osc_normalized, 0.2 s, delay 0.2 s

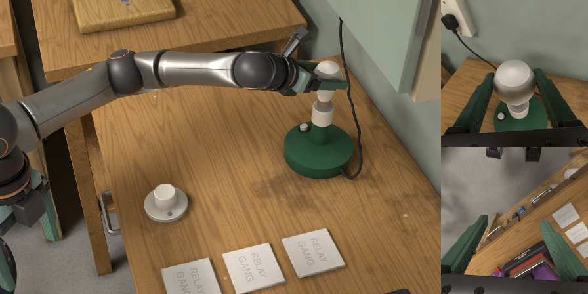R 346 24 321, 0 0 -100, 0 100 0, 80. L 515 698 215, 35 80 -49, 92 -40 0, 60. Camera 835 -333 1054, -35 63 -70, 88 47 -1

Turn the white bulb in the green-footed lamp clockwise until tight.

[0.000, 0.001, 0.000, 0.000, 0.000, 0.000, -1.00, 0.007, -0.012, -0.002, -0.002, 0.000, -0.450, -0.37]
